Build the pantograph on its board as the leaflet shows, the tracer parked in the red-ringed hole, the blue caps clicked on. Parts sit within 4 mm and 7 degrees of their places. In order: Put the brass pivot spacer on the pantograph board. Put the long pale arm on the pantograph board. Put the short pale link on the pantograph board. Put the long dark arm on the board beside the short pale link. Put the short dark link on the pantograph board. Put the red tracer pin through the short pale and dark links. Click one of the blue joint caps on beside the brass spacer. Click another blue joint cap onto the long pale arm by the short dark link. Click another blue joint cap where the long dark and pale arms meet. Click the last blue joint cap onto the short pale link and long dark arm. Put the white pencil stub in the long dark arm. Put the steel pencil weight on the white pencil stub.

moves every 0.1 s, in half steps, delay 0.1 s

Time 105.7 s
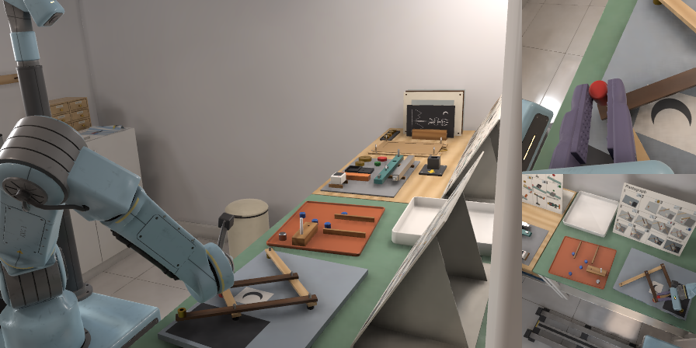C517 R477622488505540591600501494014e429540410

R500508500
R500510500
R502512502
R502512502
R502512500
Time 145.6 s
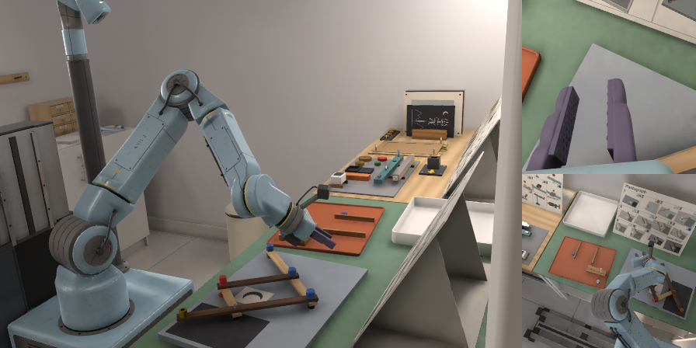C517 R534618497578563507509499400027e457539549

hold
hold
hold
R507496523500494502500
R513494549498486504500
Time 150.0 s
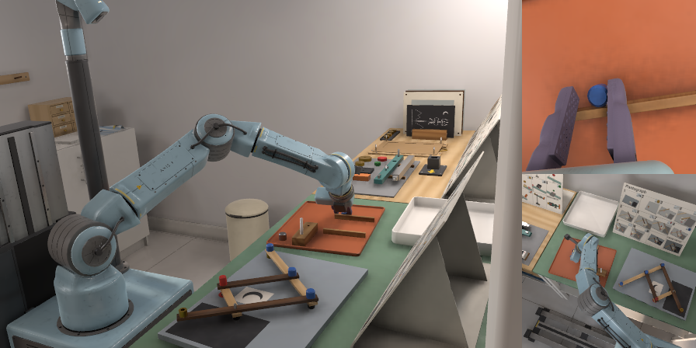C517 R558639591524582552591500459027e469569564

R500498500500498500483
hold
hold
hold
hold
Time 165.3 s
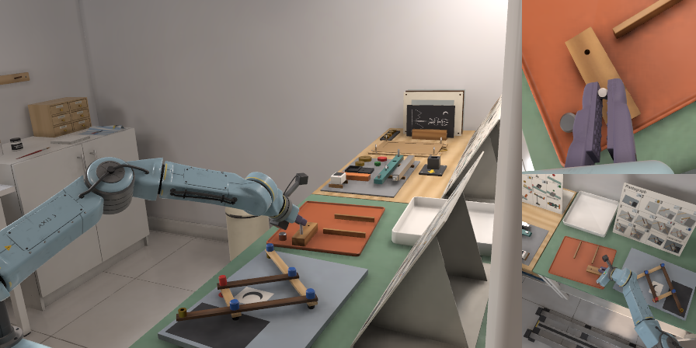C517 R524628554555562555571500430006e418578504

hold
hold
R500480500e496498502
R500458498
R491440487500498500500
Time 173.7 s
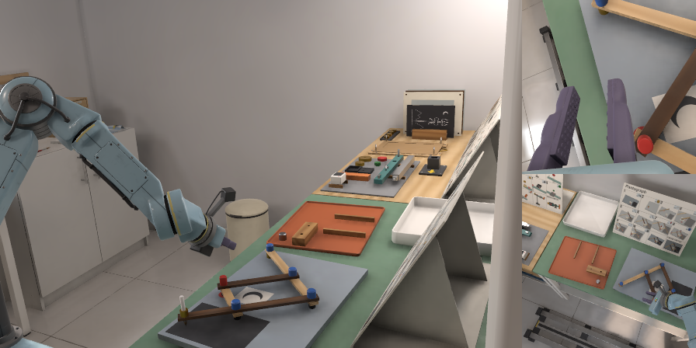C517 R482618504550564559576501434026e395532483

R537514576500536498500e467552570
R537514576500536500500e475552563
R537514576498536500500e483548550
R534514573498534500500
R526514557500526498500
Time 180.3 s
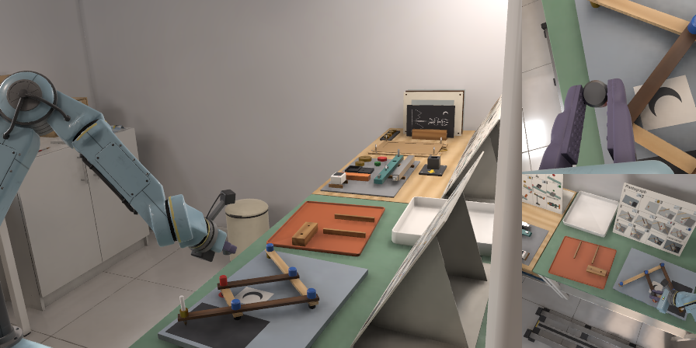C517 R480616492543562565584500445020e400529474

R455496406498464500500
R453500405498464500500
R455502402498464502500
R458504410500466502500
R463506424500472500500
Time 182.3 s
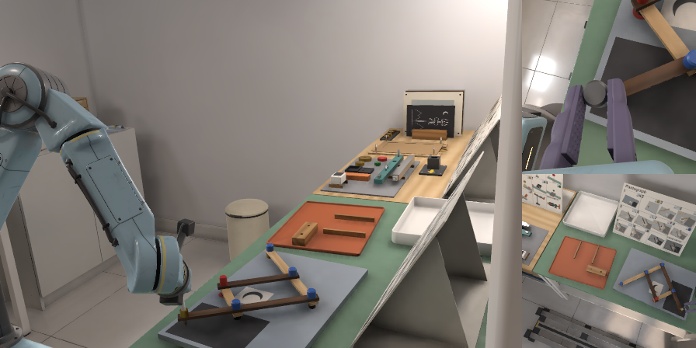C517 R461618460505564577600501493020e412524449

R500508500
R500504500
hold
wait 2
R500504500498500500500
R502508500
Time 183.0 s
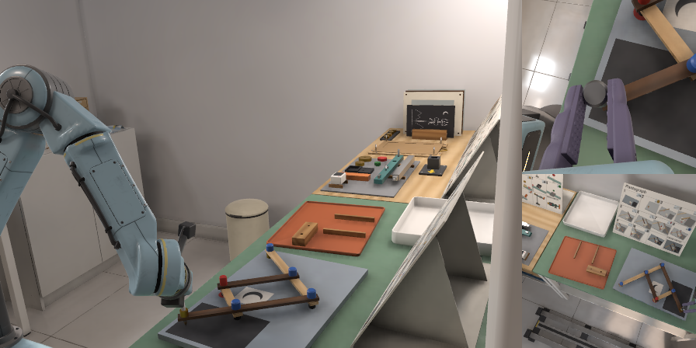C517 R461620461505564577600501493020e413525449

R502510500
R502512498
R502512500
R504512500
hold
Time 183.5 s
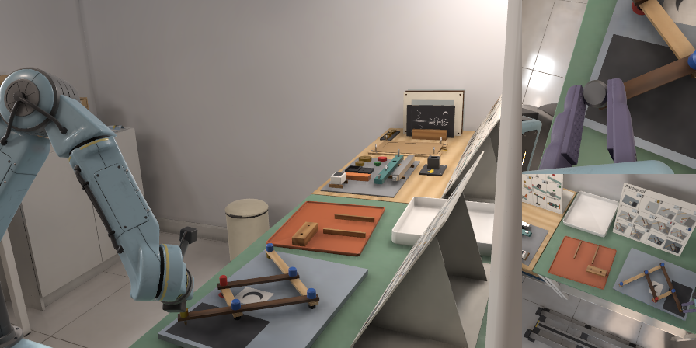C517 R461623461505564576600501493020e415526450

hold
R500500500
hold
hold
R500500500500500500510
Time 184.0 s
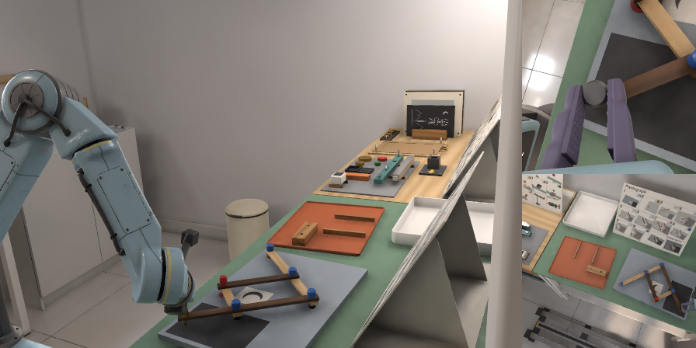C517 R462624461505564576600501493020e416527450

hold
hold
hold
hold
hold
R502480496
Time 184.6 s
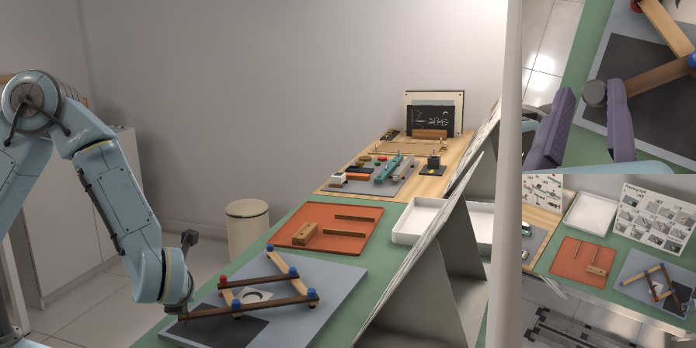C517 R462624461505564576600501493030e416527450

R503456488500500500511
R500434480
R497420472500500500525
R494410466e442464468
R496412462500498500522
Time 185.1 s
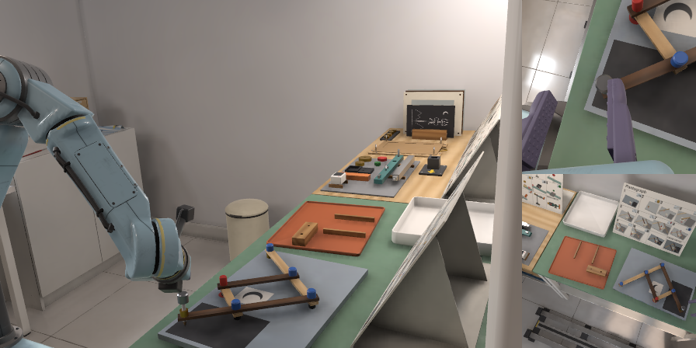C517 R462608456505564576600501492053e407520445

R497426470
R497442474500500500506
R498462484
R499478490
R500490496
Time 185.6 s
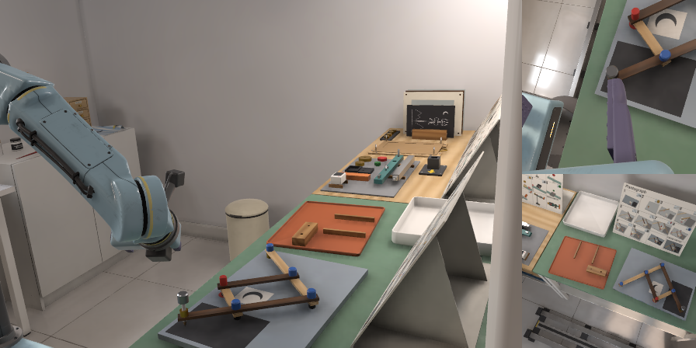C517 R461592449505565576600501493072e396514438

hold
hold
hold
hold
hold
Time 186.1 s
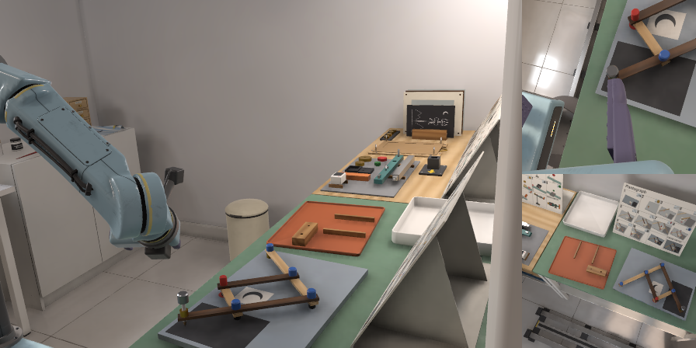C517 R461591449505565576600501493072e395514437

hold
hold
hold
hold
hold
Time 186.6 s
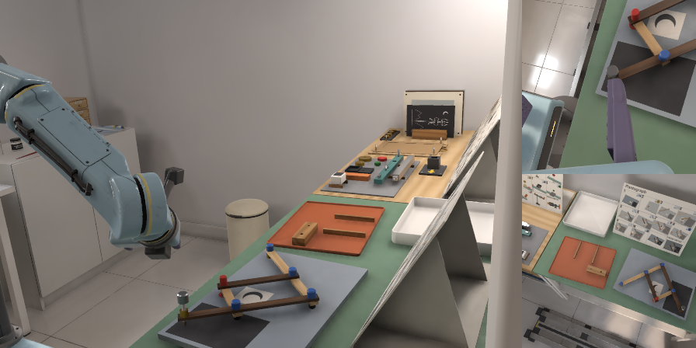C517 R461591449505565576600501493072e395514437

done
